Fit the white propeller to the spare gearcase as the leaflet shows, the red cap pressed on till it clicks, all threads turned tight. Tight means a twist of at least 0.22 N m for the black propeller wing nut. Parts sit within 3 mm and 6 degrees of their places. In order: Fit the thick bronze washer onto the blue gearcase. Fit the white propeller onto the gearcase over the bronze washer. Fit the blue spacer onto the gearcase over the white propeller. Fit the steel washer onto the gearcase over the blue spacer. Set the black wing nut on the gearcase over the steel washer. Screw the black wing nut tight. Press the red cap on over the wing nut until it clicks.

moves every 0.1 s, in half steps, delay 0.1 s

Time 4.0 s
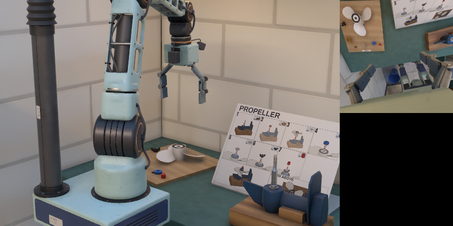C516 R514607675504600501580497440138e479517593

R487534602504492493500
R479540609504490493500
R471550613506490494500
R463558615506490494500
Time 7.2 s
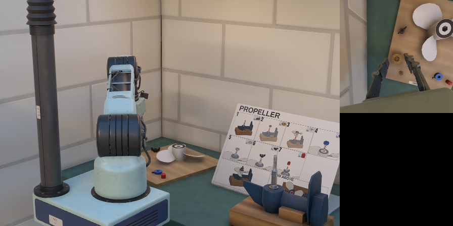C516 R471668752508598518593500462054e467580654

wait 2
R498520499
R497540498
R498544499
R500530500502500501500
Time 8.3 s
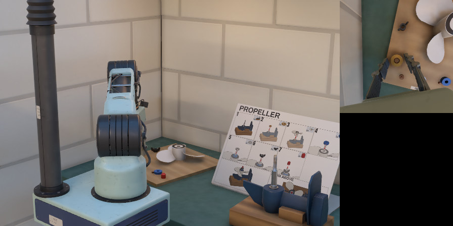C516 R471676752507598519593501462054e467583655

hold
hold
hold
hold
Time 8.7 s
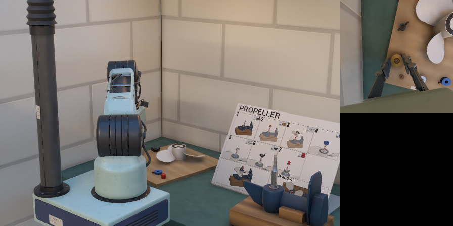C516 R471677752507598519593501462039e467583655

R500476500500500500494
R502450497
R518430478
R536426456e522402467
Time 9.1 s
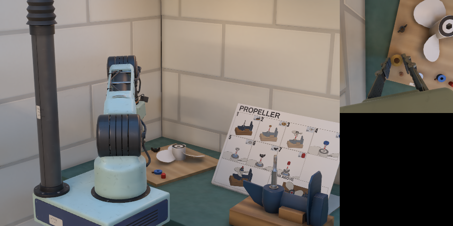C516 R471669751507598519593501462039e467579654

R550434437e532392454
R557450425
R563462419
R564468417
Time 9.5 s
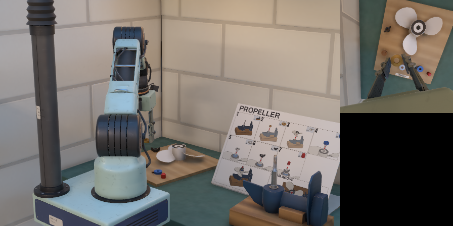C516 R482656737507598520593501463039e473556644

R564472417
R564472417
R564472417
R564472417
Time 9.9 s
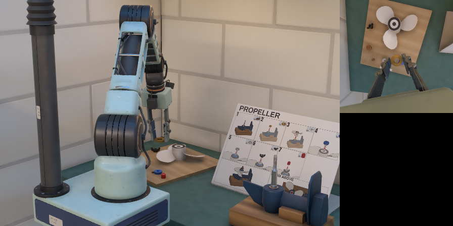C516 R497650719507598520593501463039e480540631

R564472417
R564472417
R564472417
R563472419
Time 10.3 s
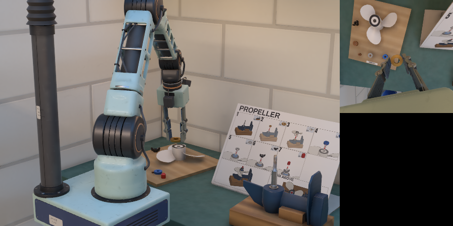C516 R511644700507598520593501463039e486529617

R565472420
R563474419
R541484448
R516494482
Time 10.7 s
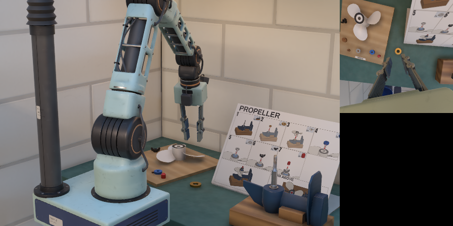C516 R525638683508598519593500463033e489522603

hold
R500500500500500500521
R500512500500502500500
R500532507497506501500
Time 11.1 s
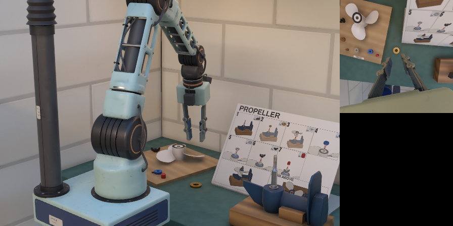C516 R526638682507598519593500462036e489522602

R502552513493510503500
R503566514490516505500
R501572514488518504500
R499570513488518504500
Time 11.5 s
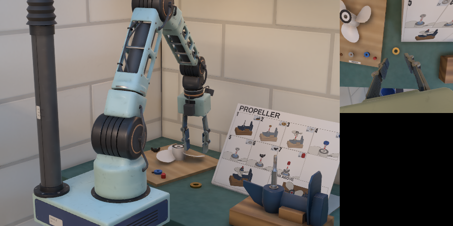C516 R526650684506599512589501454054e492527610

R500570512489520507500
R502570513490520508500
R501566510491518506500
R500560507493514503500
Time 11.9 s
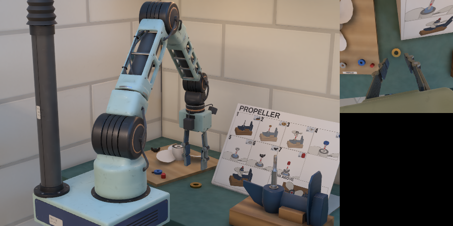C516 R526666687501600503581500441054e496537624

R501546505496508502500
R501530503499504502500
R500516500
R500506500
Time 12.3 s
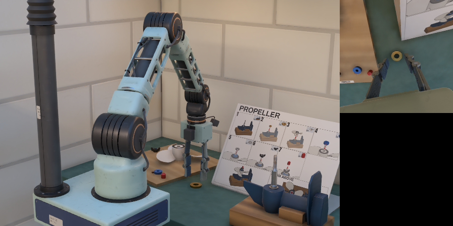C516 R526675688500600500577500437054e498545630

hold
hold
hold
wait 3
R503516499
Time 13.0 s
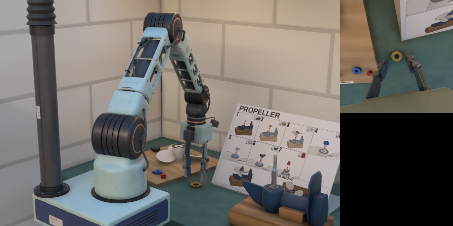C516 R526675688500600500577500437054e498545631

R503532499
R502532501
R500522500
R500512500
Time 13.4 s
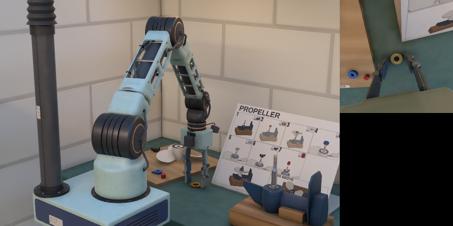C516 R527681688500600500577500437054e499548633

R500506500
hold
R500500500500500500480
hold
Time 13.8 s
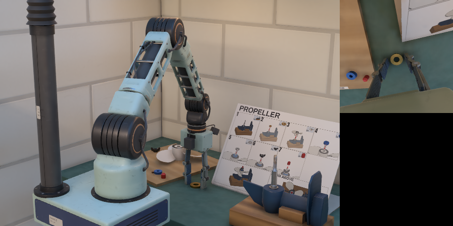C516 R527682688500600500577500437054e500549633

hold
hold
hold
hold
R501478498498500499494
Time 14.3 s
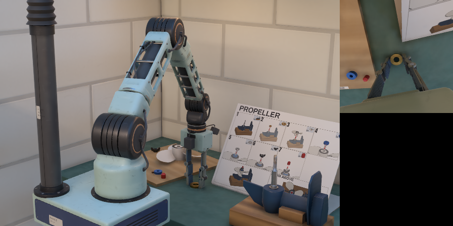C516 R527682688500600500577500437039e500549633

R502452497
R509428485
R522420467
R536422449
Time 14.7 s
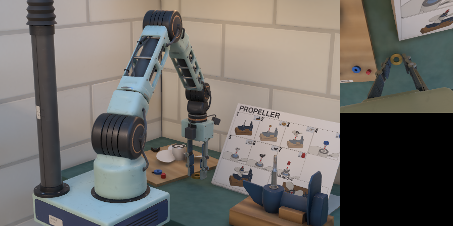C516 R528670686501600500577499437039e498543629

R542432439
R548438433499502502500
R551444428
R552446426
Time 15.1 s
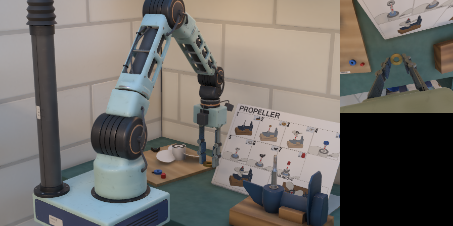C516 R538655672500600500577500436039e499532616

R551448428
R552448426
R553448424
R551450428
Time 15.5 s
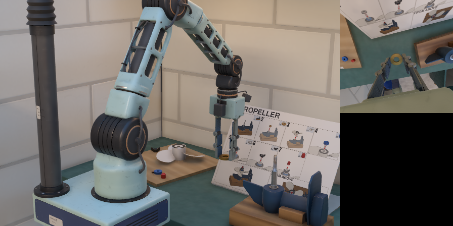C516 R550644655500600500577500436039e500525603

R551450428
R552448426
R553448427500500500500
R553448427
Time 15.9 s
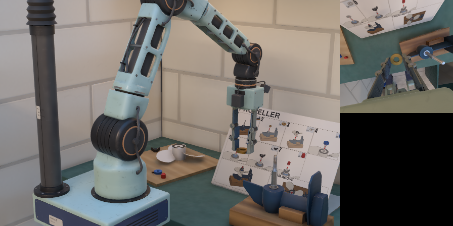C516 R561632639500600500577500436039e499521593

R552450426
R552454426
R551460428
R545478438
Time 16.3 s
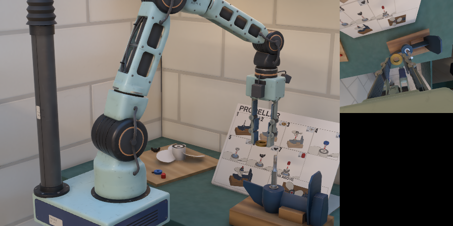C516 R573621622500600500577500436039e499519587

R535498451
R518514474
R505522491
hold
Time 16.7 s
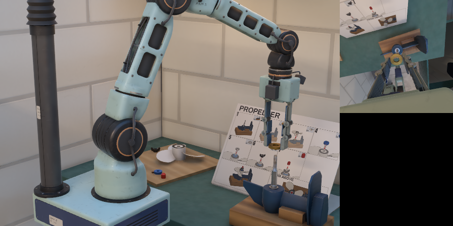C516 R579622614500600500577500436039e502520585

R502504501
hold
R500500500
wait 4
R500506496
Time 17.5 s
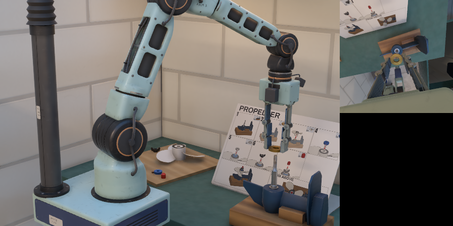C516 R579623614500600500577500436039e503520585

R498516492
R499528495
R501536498
R500544500
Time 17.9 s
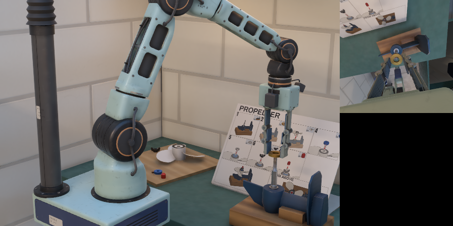C516 R579627613500600500577500436039e504521585

R498548499
R500548500
R500548500
R500546500
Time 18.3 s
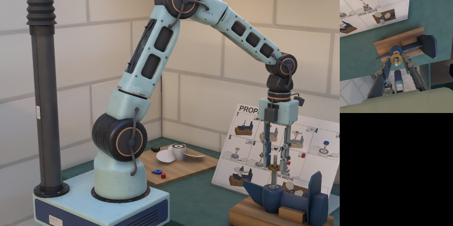C516 R579638613500600500577500436039e507523587

R500540500
R498534499
R500528500
R500520500
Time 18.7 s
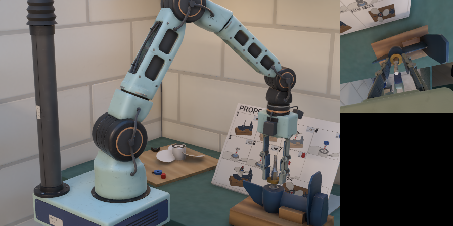C516 R579647612500600500577500436039e511525589

R500514500
R500512500
R500510500
hold
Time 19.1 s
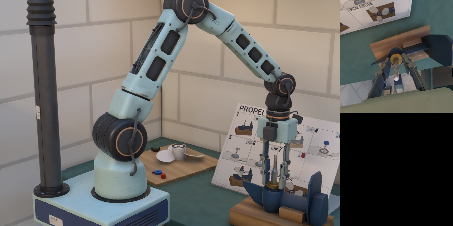C516 R579650613500600500577500436039e513526590

hold
hold
R500500500500500500515
hold
hold
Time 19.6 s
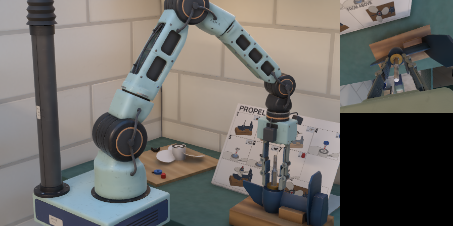C516 R579651613500600500577500436043e513526591

hold
hold
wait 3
R500478500
R500450500
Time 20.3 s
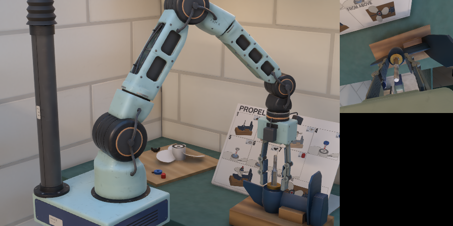C516 R579650613500600500577500436054e513526591

R500422500
R499408502502500501518
R498400508
R494402517500498500500
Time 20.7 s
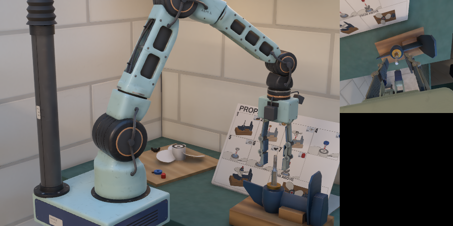C516 R579632613500600501577500436060e506522587

R480424544500496500500
R466448571503496499500
R460480586
R457504591501498498500
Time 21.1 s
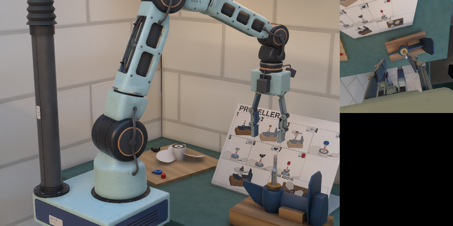C516 R574617624501600502578500438072e499519585

R456520595504496498500
R456526592505496496500
R457526591505496496500
R457526591505494499500
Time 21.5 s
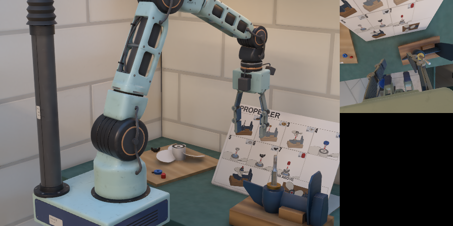C516 R564621645504600504580499440072e497520590

R457528591505494499500
R457528591505496496500
R456528592507496497500
R456528592507494497500
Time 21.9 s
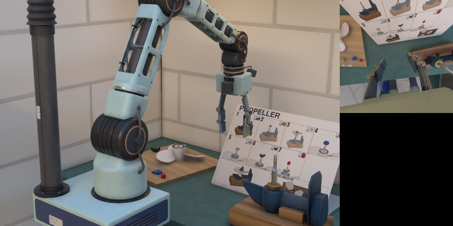C516 R554628665505600507582500443072e498522598

R459526590507494497500
R458526592507496497500
R457528591507496497500
R457528591505494496500
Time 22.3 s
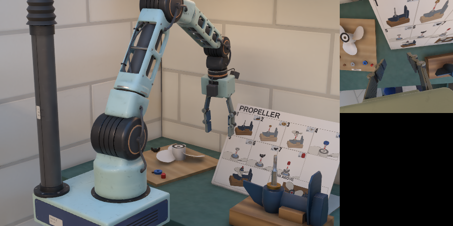C516 R544634685507599511584500446072e498527608

R456528592505494496500
R456528592507496497500
R457526591507496497500
R456526592507496497500
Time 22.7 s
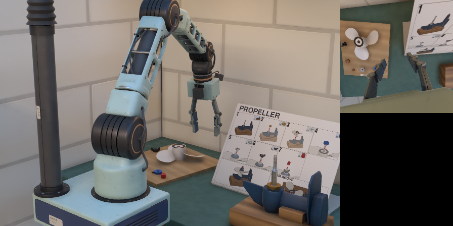C516 R535640706509599515586500449072e496535620

R457528591507496497500
R456528592507496497500
R457528591505496499500
R458530589505496499500
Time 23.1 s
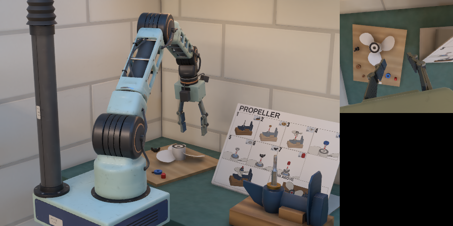C516 R525646726510598518587500451072e493546633

R459532587504496498500
R460534586504498498500
R466538571
R477538554
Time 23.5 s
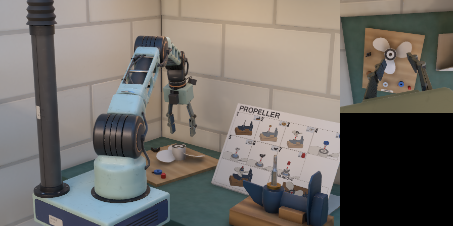C516 R516653745511597520588500453072e489563646

R488530532
R493524515
R497512505
hold
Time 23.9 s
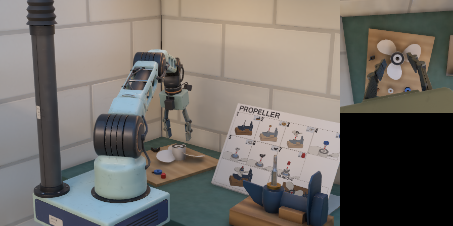C516 R513659751511597520588500453072e488576652

hold
hold
hold
hold
R503514499
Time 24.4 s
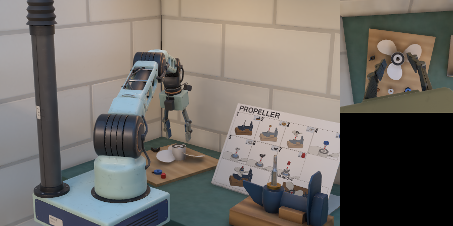C516 R513659751511597521588500453072e488576652

R503528499
R503536499
R503536499
R501528498
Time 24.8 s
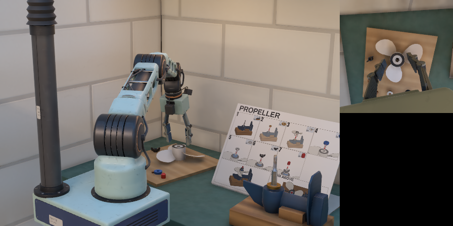C516 R513664751511597521588500453072e488578652

R500520500
hold
R500504500
hold
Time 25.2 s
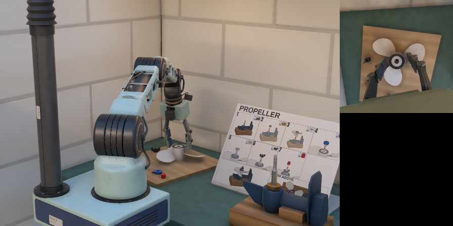C516 R513669751511597521588500453072e488580653

R500500500500500500472
hold
hold
hold
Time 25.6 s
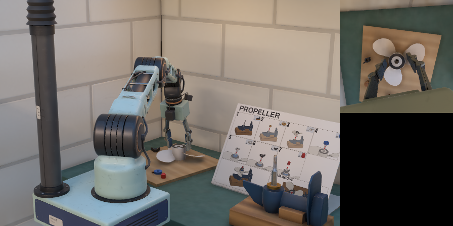C516 R513669751511597521588500453064e488580653

hold
hold
hold
hold
R500476500
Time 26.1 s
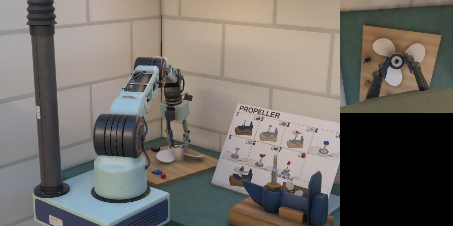C516 R513669751511597521588500453053e488580653

R500452496
R505428477
R510420452
R517426429
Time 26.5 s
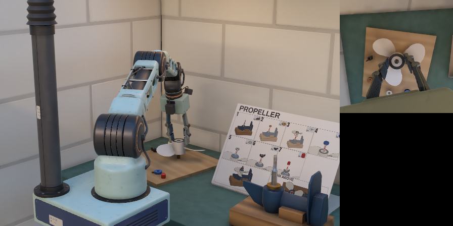C516 R514661749511597521588500453053e488573650

R520442414500502500500
R522456406
R521462403497502501500
R524466402497504501500
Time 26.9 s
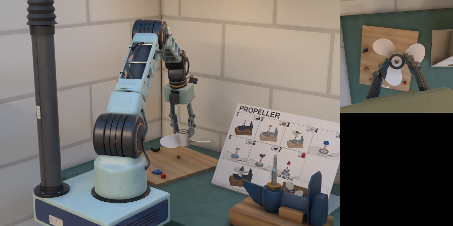C516 R518648731512597522588501452053e489548636

R524466402
R526466403497502501500
R528466404497502501500
R531466407497504501500
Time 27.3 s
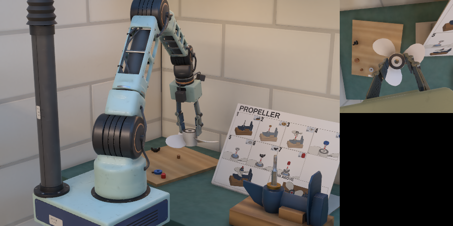C516 R523641710512597522587500451053e490533620

R533466408
R534468409497502501500
R538468406497502501500
R540466407497504501500
